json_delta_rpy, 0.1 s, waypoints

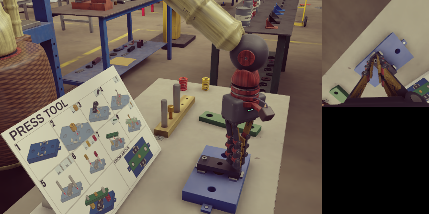R 821 -43 81, 0 0 -100, -71 -71 0, 10. Base. Camera 867 -752 567, -30 85 -44, 94 33 -1

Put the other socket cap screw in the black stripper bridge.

{"arm": {"position": {"x": 0.0, "y": 0.0, "z": -4.0}, "grip": 0.06}}
